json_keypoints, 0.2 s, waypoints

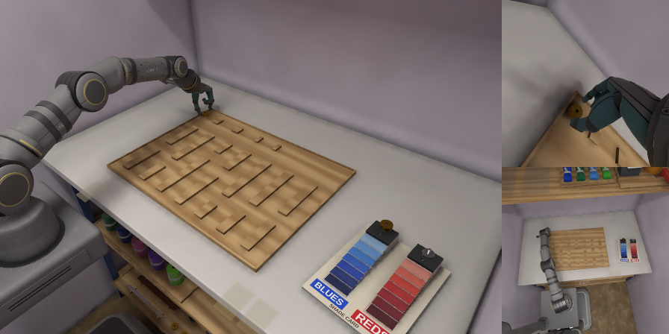R 712 132 36, 0 0 -100, 100 0 0, 23, tips 12 14 104, 13 64 105, 5 36 62. Base. Camera -21 -725 651, 59 53 -62, 65 -76 -4
{"arm": {"points": [712.4, 132.2, 156.2, 691.0, 132.2, 36.2, 733.9, 132.2, 36.2], "thumb": [12.2, 14.4, 104.0], "index": [12.7, 63.6, 105.3], "middle": [5.5, 36.4, 62.1]}, "base": [0.0, 0.0, 0.000]}

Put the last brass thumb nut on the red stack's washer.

{"arm": {"points": [712.4, 131.2, 140.4, 691.4, 131.8, 20.3, 734.6, 131.6, 20.5], "thumb": [11.9, 13.7, 104.0], "index": [12.7, 63.5, 105.3], "middle": [5.5, 36.3, 61.9]}, "base": [0.2, -0.3, 0.000]}
